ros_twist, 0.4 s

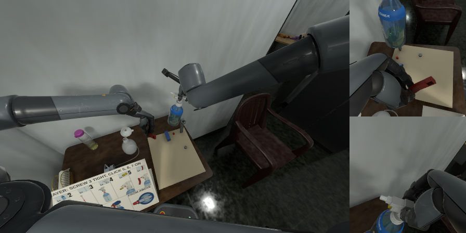R 580 22 437, 13 31 -94, 91 -41 -1, 11, tips 15 34 123, 25 61 125, 6 63 125, -13 54 121. L 432 171 318, -52 -9 -85, -78 45 43, 0, tips 17 -39 123, 24 -57 124, 6 -54 124, -13 -42 57. Base. Head 6 49. Camera 129 9 803, 66 7 -75, 10 -100 0

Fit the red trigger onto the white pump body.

right_twist: {linear: {x: -0.062, y: 0.037, z: 0.081}, angular: {x: 0.14, y: 0.01, z: 0.54}}
right_gripper: {position: 0.000}
right_thumb: {thumb_x: 0.000, thumb_y: 0.000, thumb_z: 0.000}
right_index: {index_x: 0.000, index_y: 0.000, index_z: 0.000}
right_middle: {middle_x: 0.000, middle_y: 0.000, middle_z: 0.000}
right_ring: {ring_x: 0.000, ring_y: 0.000, ring_z: 0.000}
left_twist: {linear: {x: 0.006, y: 0.023, z: 0.043}, angular: {x: -0.47, y: 0.51, z: 0.18}}
left_gripper: {position: 0.000}
left_thumb: {thumb_x: 0.000, thumb_y: 0.000, thumb_z: 0.000}
left_index: {index_x: 0.000, index_y: 0.000, index_z: 0.000}
left_middle: {middle_x: 0.000, middle_y: 0.000, middle_z: 0.000}
left_ring: {ring_x: 0.000, ring_y: 0.000, ring_z: 0.000}
cmd_vel: {linear: {x: 0.000, y: 0.000}, angular: {z: 0.000}}
head: {pan: 0.00, tilt: 0.00}
